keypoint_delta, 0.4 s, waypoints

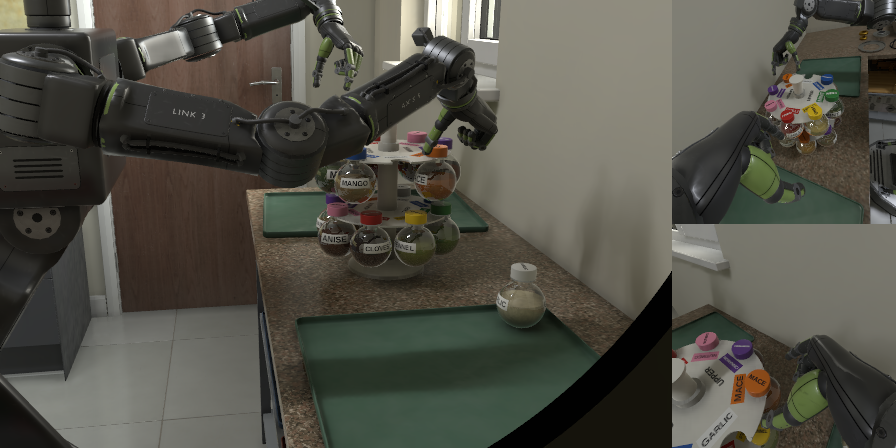R 205 226 1221, -25 83 50, 89 0 45, 59, tips 15 -4 124, 14 98 126, 7 43 74, -10 41 65, -22 40 58. L -8 150 1541, -22 94 -26, -76 0 66, 48, tips 15 -4 124, 15 -89 126, 7 -43 74, -10 -40 66, -22 -39 59. Base. Camera 489, 0 29 96, 100 0 0

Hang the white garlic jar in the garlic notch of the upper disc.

R543578373535500538541500491t500499500i500500500m500500500r500499501l500499501 L500500499504499498497500504t500501500i500499500m500500499r500500500l501500499 B500500500
